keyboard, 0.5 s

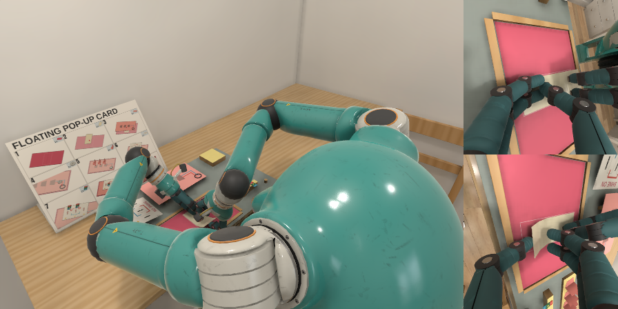R -88 643 628, -35 86 37, -62 -51 60, 18, tips 0 -18 145, 12 17 146, -12 17 146. L -135 653 683, 63 77 -10, 44 -46 -77, 0, tips 0 7 145, 12 -3 146, -12 -1 144. Base. Camera 1528, -2 55 83, 100 3 0

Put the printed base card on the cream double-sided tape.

R> d30 r25 w6 L> d13 s11 q2 thumb 0 1 0
